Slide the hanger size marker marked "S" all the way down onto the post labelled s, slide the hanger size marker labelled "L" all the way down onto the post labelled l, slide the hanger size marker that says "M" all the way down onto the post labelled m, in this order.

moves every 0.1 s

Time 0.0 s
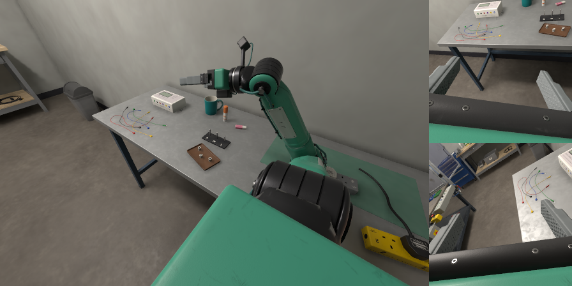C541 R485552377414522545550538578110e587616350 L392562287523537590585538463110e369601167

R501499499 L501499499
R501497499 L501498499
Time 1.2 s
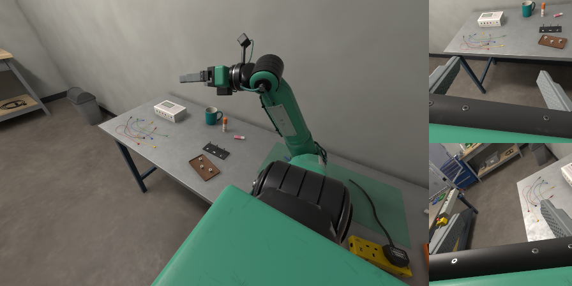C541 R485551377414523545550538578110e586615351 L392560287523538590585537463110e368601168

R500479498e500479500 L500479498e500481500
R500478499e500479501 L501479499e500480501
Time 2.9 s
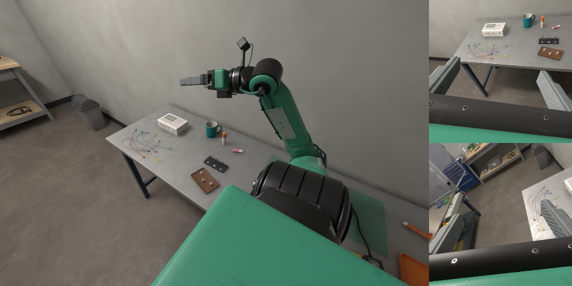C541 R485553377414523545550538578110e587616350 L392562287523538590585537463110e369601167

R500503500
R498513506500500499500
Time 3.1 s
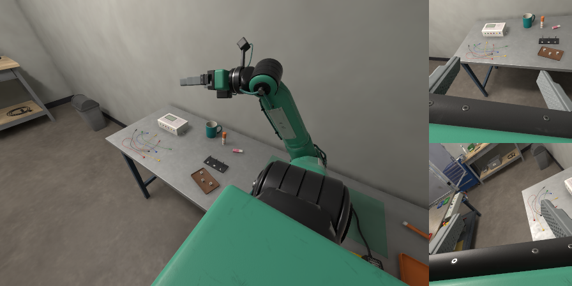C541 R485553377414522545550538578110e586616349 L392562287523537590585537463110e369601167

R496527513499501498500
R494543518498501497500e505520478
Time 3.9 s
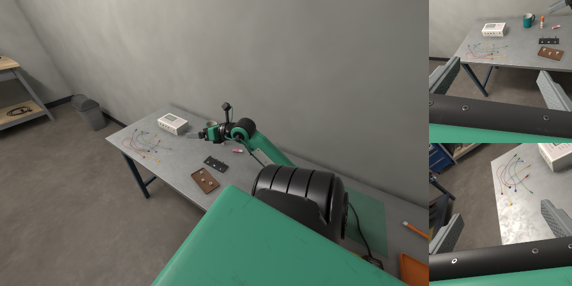C541 R483616389422541548561529574110e593637315 L392562287523538590585537463110e369601167

R524610480504500482500
R528597474504498481500
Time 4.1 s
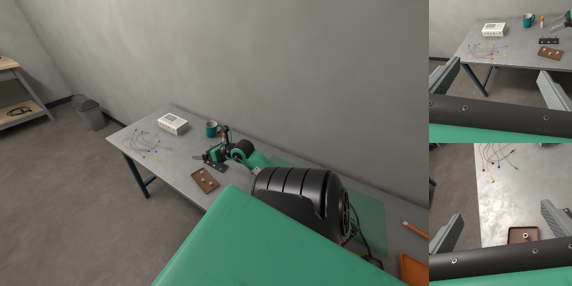C541 R487636386427547549563521575110e597639300 L392561287523538590585537463110e369601167

R527577472504497483500
R522557475503497487500
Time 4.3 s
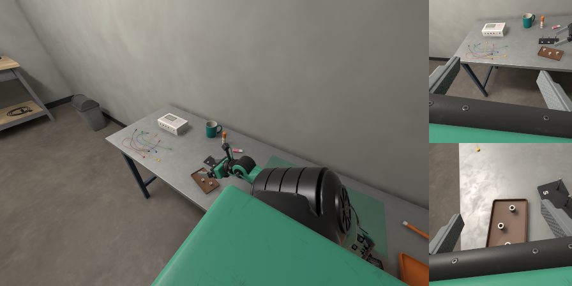C541 R494660379434557549564506577110e600638291 L392561287523537590585537463110e369601168

R516538481502497492500
R509519490501498496500
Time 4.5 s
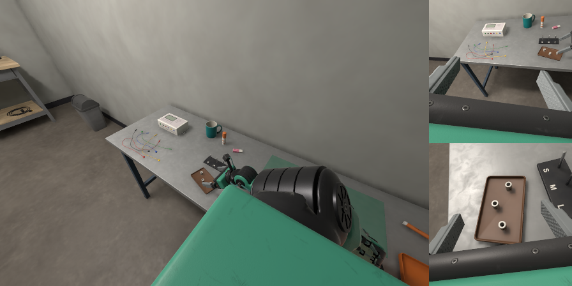C541 R498669375437560549562501579110e602637286 L392561287523537590585537463110e369601168

hold
R500499499499500499500
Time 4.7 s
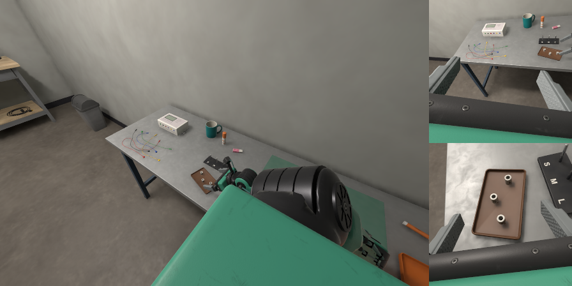C541 R498670374438561549561500579110e602636285 L392561287523537590585537463110e369601168

hold
hold
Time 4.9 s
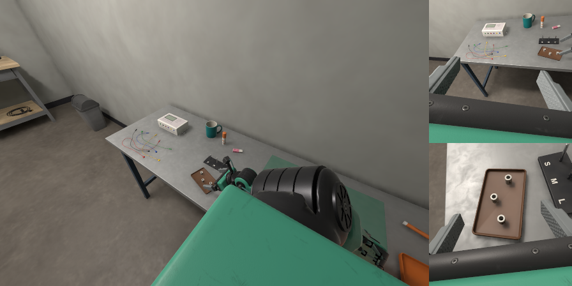C541 R498670374438562548561500579110e602636285 L392562287523537590585537463110e369601168

R495503502496500495460
R488506505492499490460 L501499499
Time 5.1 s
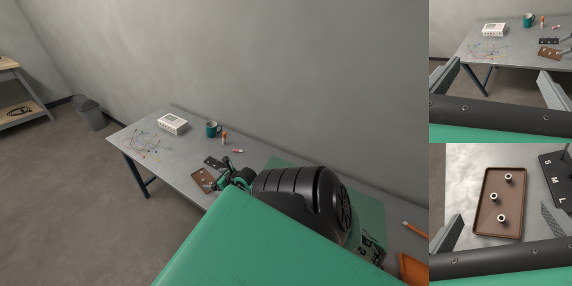C541 R497671374440565547561500579104e600638288 L392561287523537590585537463110e369601168

R484507508490498487460
R484508508489498485460
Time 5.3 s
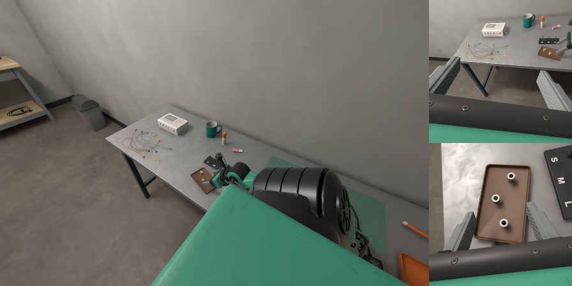C541 R493673376446574541560500580064e596640297 L391562287523537590585537463110e369601168

R484507507489499485465
R485506506489499485500
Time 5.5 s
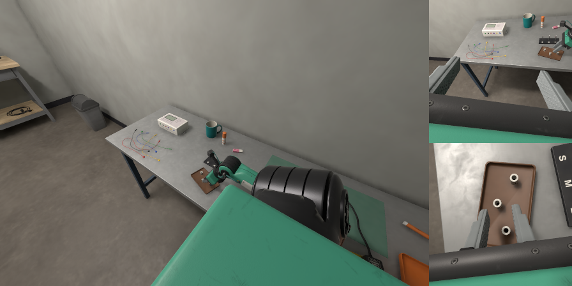C541 R490675378455583534560500580029e591642307 L392562287523538590585537463110e369601167

R486505506490499486500
R488504505491499488500
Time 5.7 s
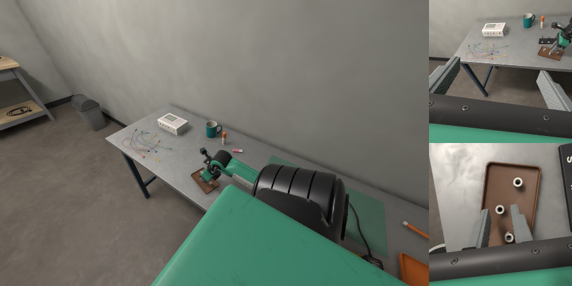C541 R487676379462588528559500581029e585642317 L392561287523538590585537463110e369601167

R494502502495499493500
hold
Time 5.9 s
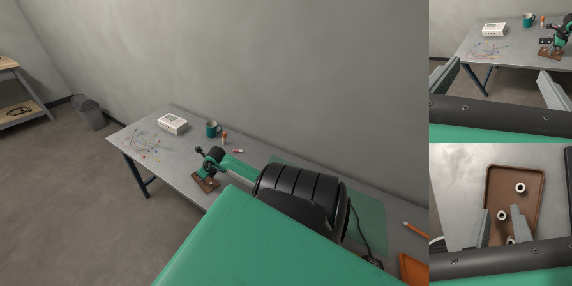C541 R485677380470593522558500581029e582642322 L392562287523538590585537463110e369601167

hold
hold
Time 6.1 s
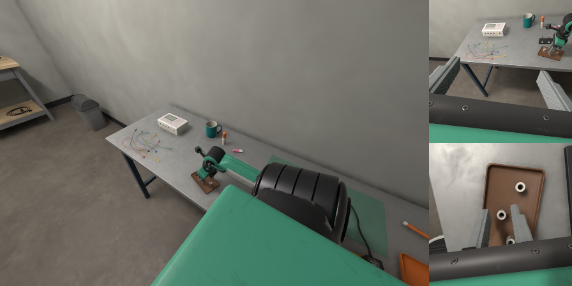C541 R485677380470593522558500581029e582642322 L392561287523537590585537463110e369601167

hold
hold
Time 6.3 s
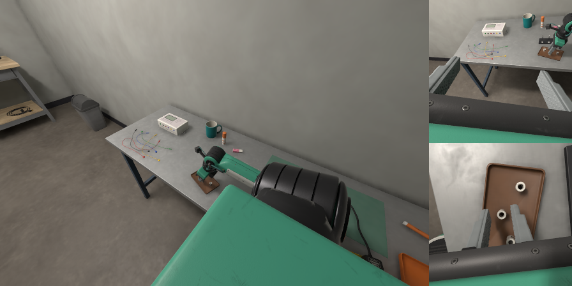C541 R485677380470593522558500581029e582642323 L392561287523537590585537463110e369601167

R500505500
R500511499
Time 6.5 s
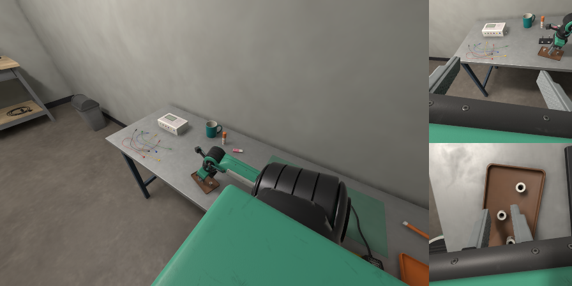C541 R485677380470593522558500581029e582642322 L392562287523537590585537463110e369601167

R501512498
R501509499500500500500
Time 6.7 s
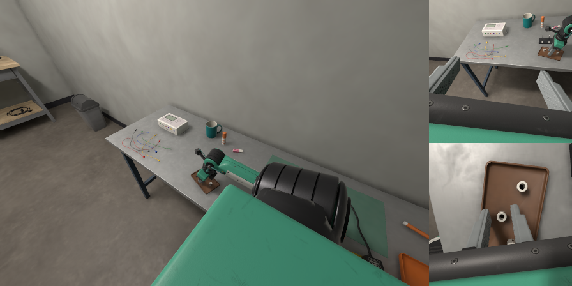C541 R485681380470593522558500581029e582643321 L392562287523537590585537463110e369601167

R501504499
hold
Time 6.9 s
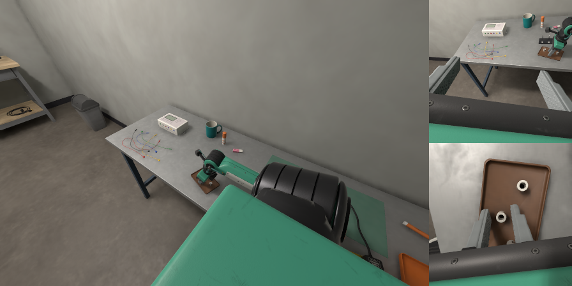C541 R485682380470593522558500581029e581643321 L392561287523537590585537463110e369601167

hold
R501499499500500500471
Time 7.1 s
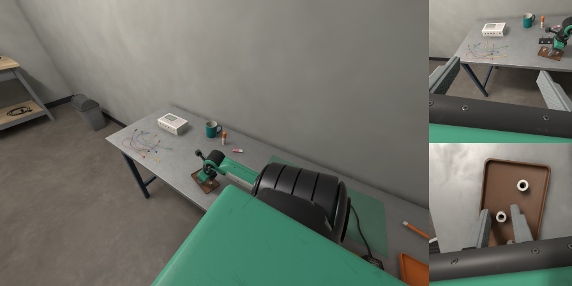C541 R485682380470593522558500581029e582643321 L392561287523537590585537463110e369601167

hold
hold
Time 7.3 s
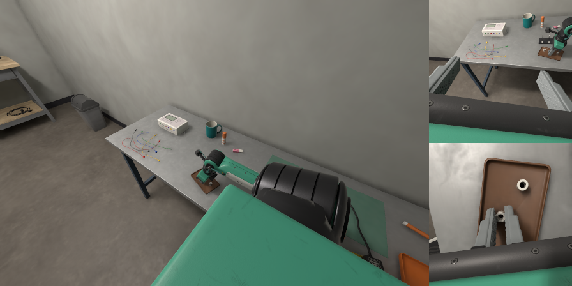C541 R485682380470593522558500581013e582643321 L392561287523537590585537463110e369601167

R500499500
hold
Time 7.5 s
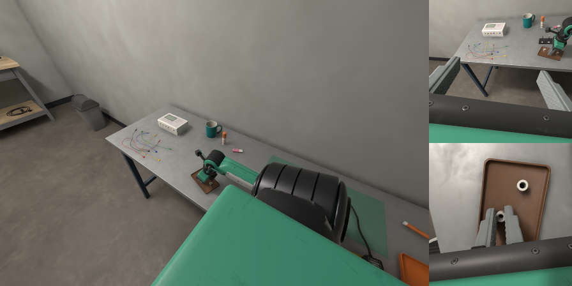C541 R485682380470593522558500581013e581643321 L392561287523537590585537463110e369601167

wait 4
R501499498
hold
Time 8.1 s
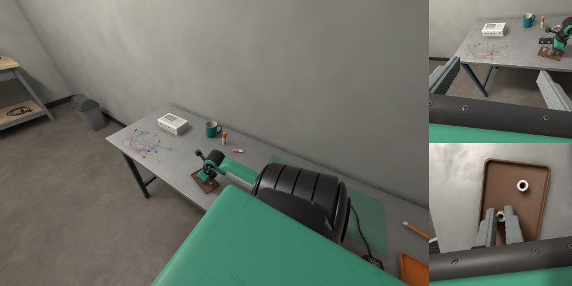C541 R485682380470593522558500581013e582643321 L392561287523537590585537463110e369601167

R501498499
hold
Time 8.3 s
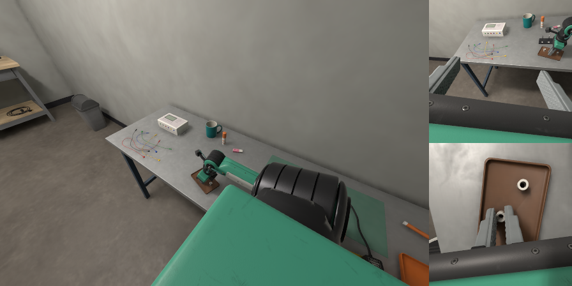C541 R485682380470593522558500581013e582643321 L392561287523537590585537463110e369601167

hold
R500492499e497501501
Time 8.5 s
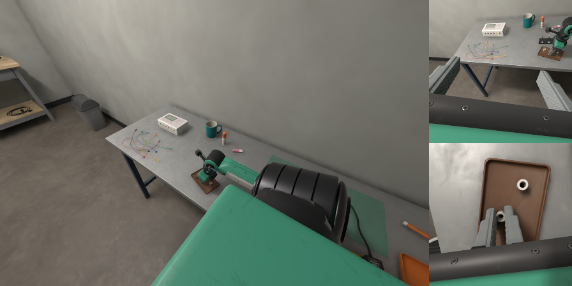C541 R485682380470593522558500581013e582643321 L392561287523537590585537463110e369601167

R501482500e497499504
R503472506500501500500
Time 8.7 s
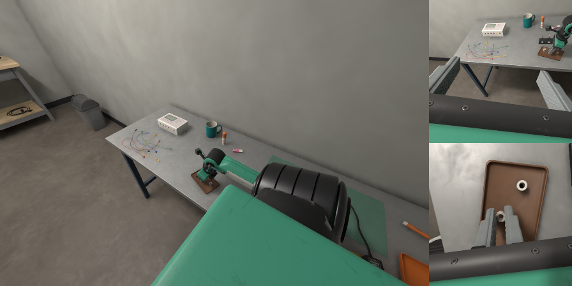C541 R485679380470593522558500581013e581643321 L392562287523537590585537463110e369601167

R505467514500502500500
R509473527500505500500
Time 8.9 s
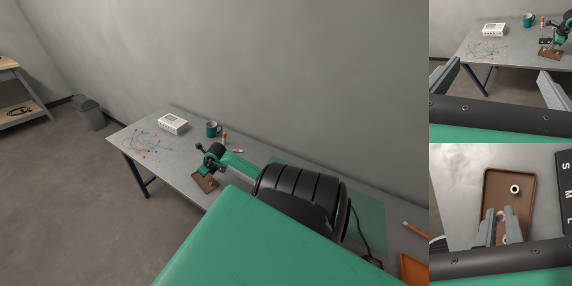C541 R486671383470593522560500580013e581641325 L392562287523537590585537463110e369601167

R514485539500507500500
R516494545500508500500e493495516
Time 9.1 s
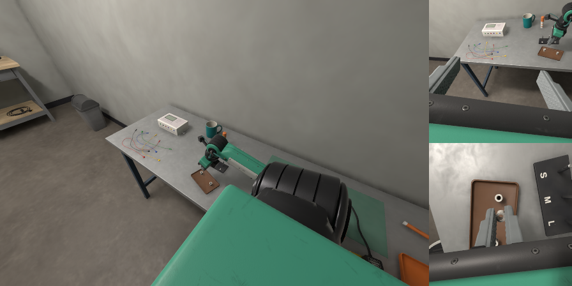C541 R489668391471593524564500577013e581639329 L392562287523537590585537463110e369601167

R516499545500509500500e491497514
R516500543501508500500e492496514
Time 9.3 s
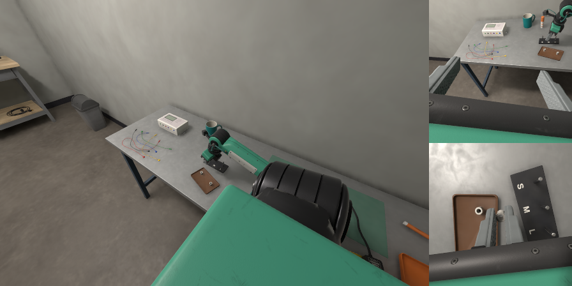C541 R492668402473593525569501573013e579638332 L392562287523538590585537463110e369601167

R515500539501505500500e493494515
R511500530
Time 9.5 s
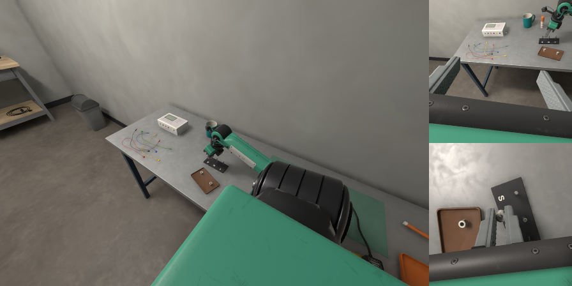C541 R495668408474593526571500570013e578637335 L392561287523538590585537463110e369601167

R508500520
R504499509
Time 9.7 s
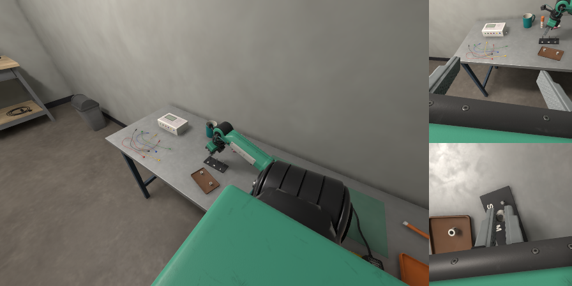C541 R497668416474593527572500569013e577635337 L392561287523538590585537463110e369601167

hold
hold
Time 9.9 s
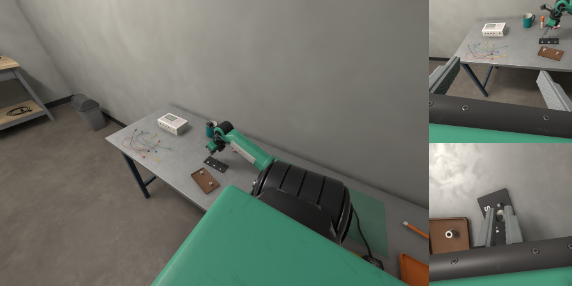C541 R498668416474593527572500569013e577635337 L392561287523538590585537463110e369601167

hold
hold
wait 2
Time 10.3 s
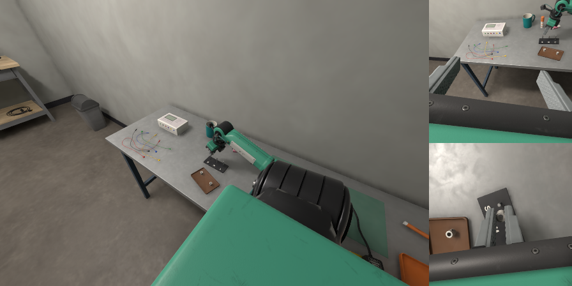C541 R498668416474593527572500569013e577635337 L392561287523538590585537463110e369601167

hold
R499499499496501496500
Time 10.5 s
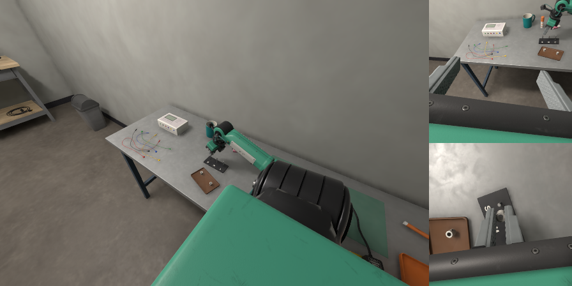C541 R497669416475593526572500569013e577635337 L392561287523537590585537463110e369601167

R498499499492501492500
hold
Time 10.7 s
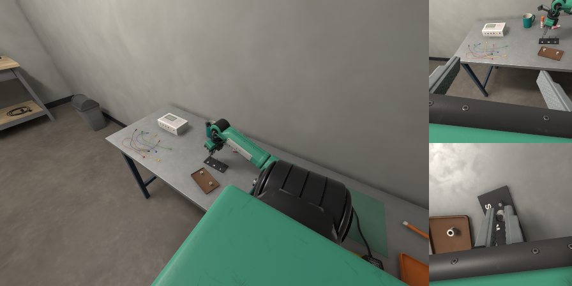C541 R497668416481596520573500569013e575633341 L392561287523538590585537463110e369601167

R501499500498500498500
hold
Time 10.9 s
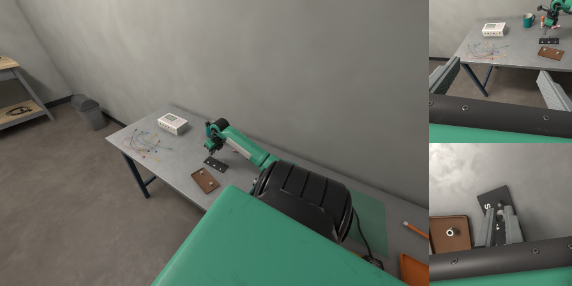C542 R497669416481596519573500569013e574633342 L392561287523538590585537463110e369601167

hold
hold
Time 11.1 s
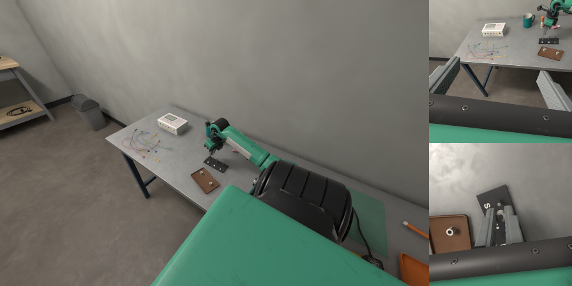C541 R497669416481596520573500569013e574633342 L392561287523537590585537463110e369601167

hold
R496500502
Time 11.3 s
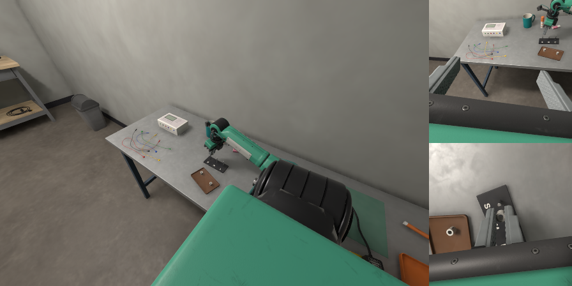C541 R497669416481596519573500569013e574633342 L392561287523538590585537463110e369601167

R494501504
R495502504
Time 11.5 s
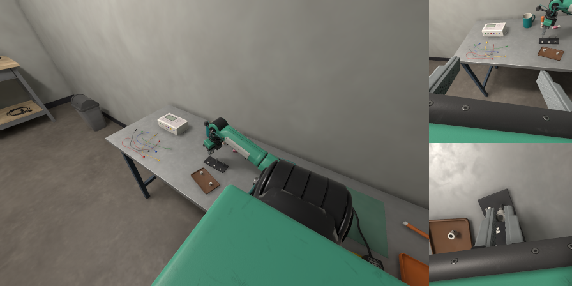C541 R495669418481596519573500569013e573633343 L392561287523538590585537463110e369601167

R497503502
R498503500
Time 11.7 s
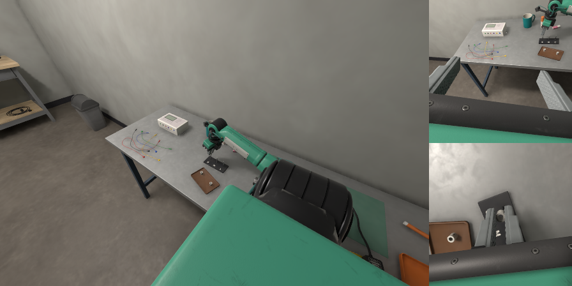C541 R495670418481596519572500569013e572633344 L392561287523538590585537463110e369601167

R500503499
R500504499
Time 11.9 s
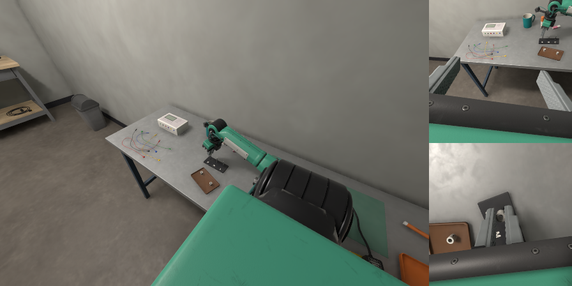C541 R495671418481596520572500569013e572633344 L392561287523538590585537463110e369601167

R500505499
hold
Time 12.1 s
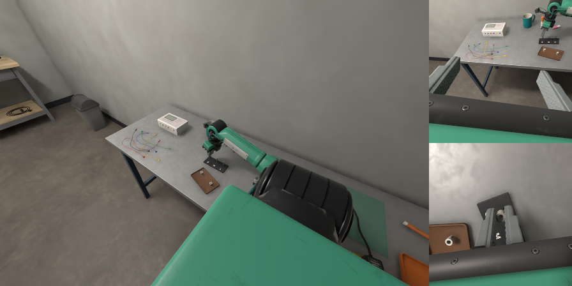C541 R495673418481596519573500569013e571634343 L392561287523538590585537463110e369601167

hold
hold
hold
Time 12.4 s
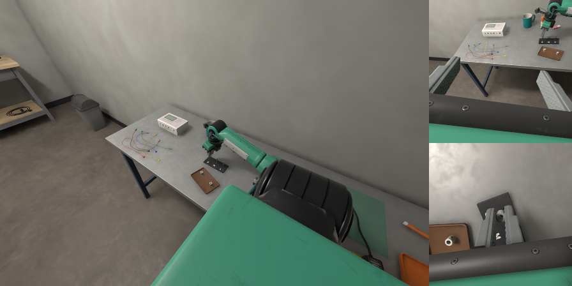C541 R495673418481596520572500569013e571634343 L392561287523538590585537463110e369601167

R501505499
R501512499e496506496
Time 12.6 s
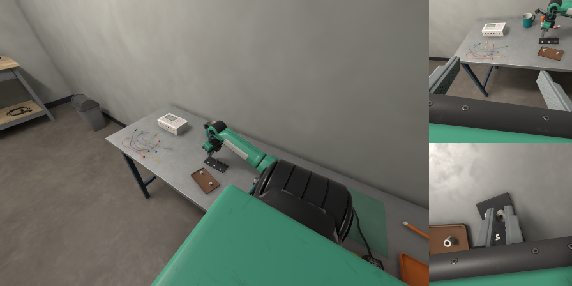C541 R495674418481596519572500569013e571634343 L392561287523538590585537463110e369601167

R500515499e495507495
R500515499e496505496
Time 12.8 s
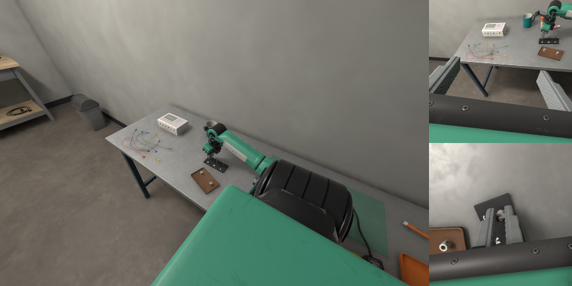C541 R495678418481596519572500569013e571635342 L392561287523538590585537463110e369601167

R500512499
R501507499
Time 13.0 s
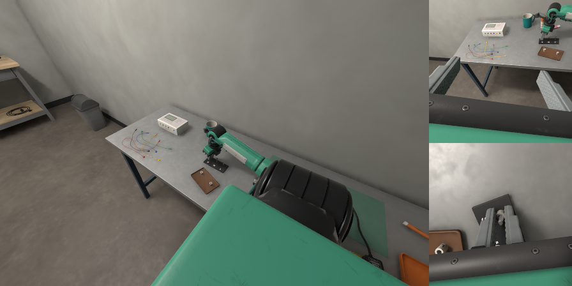C541 R495681418481596519572500569013e570636341 L392561287523538590585537463110e369601167

R501502499
hold
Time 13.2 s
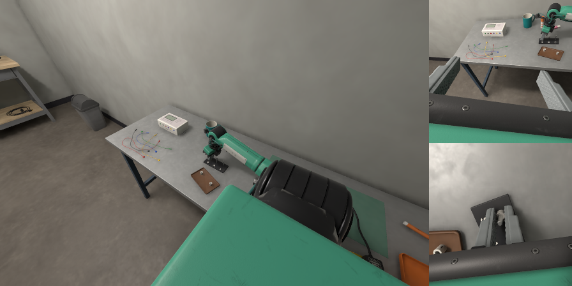C541 R495681418481596520572500569013e570636341 L392561287523537590585537463110e369601167

R500499499
hold
R500499499500500500516
hold
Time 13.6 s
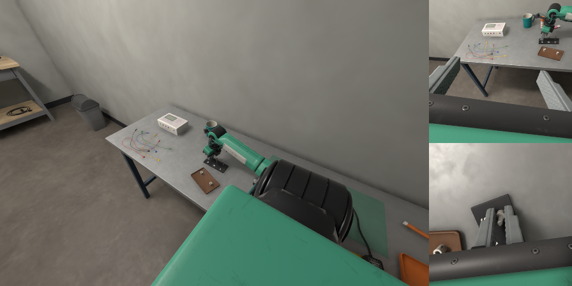C541 R495681418481596519572500569019e570636341 L392561287523537590585537463110e369601167

hold
hold
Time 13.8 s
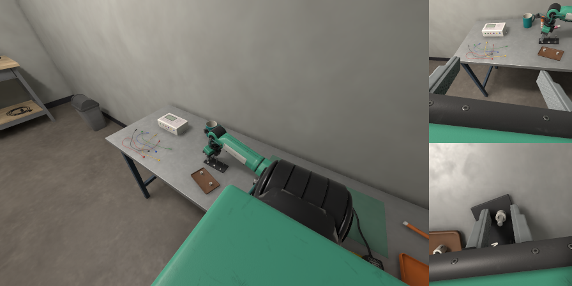C541 R495682418482596519572500569029e570636341 L392561287523538590585537463110e369601167

R501497499
R501489498
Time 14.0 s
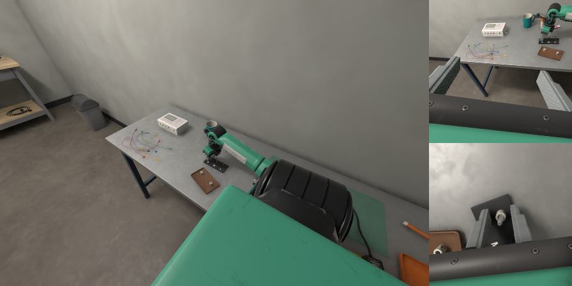C541 R495681418481596519572500569029e570636341 L392561287523538590585537463110e369601167

R501479497
R498469490501499501500
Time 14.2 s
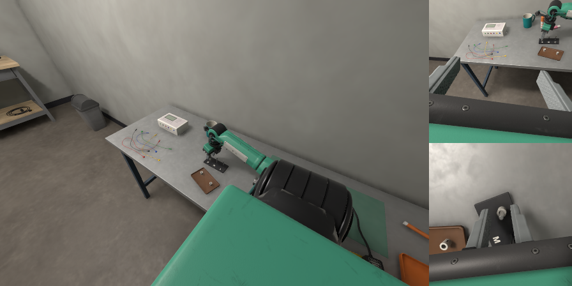C541 R495677418481596520573500569029e571635342 L392561287523538590585537463110e369601167

R493465480502497502500e506497499
R486476467502494503500e506504491
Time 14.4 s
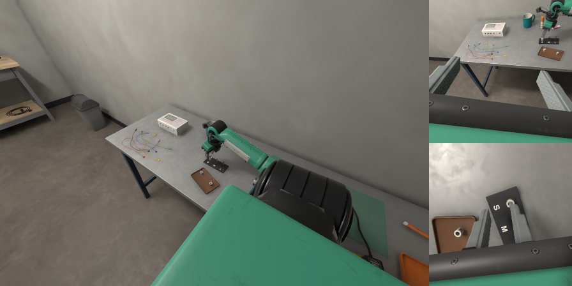C541 R492668412479595521570500571029e573634341 L392561287523538590585537463110e369601167

R480492457503491504500e506510483
R480508457504491504500e506513478
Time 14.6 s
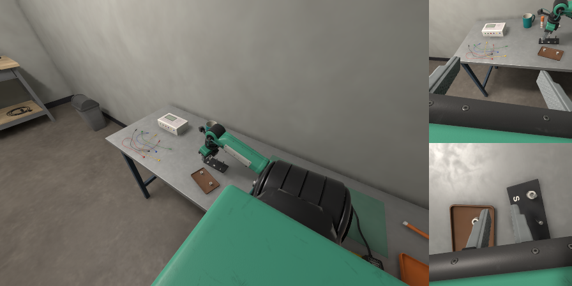C541 R488668403474594522565500576029e575636338 L392561287523537590585537463110e369601167

R482519461503493504500
R487520472502496503500
